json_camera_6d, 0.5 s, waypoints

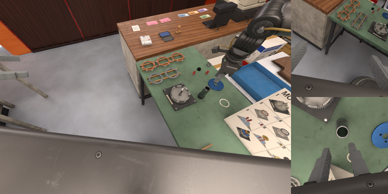R 383 -103 585, 0 51 86, 41 -78 47, 32. L -449 -111 389, 62 -23 75, 71 58 -40, 110. Base. Camera 671, 0 -51 -86
{"right": {"position": [0.383, -0.103, 0.585], "rotation": [-0.910, -0.359, 0.208, 0.415, -0.781, 0.467], "gripper": 0.032}, "left": {"position": [-0.449, -0.111, 0.389], "rotation": [0.341, -0.783, -0.520, 0.711, 0.577, -0.403], "gripper": 0.110}, "base": [0.000, 0.000, 0.000]}

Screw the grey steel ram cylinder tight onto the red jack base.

{"right": {"position": [0.385, -0.069, 0.653], "rotation": [-0.913, -0.351, 0.206, 0.407, -0.787, 0.464], "gripper": 0.064}, "left": {"position": [-0.449, -0.111, 0.389], "rotation": [0.341, -0.783, -0.520, 0.711, 0.577, -0.403], "gripper": 0.110}, "base": [0.000, 0.000, -0.001]}
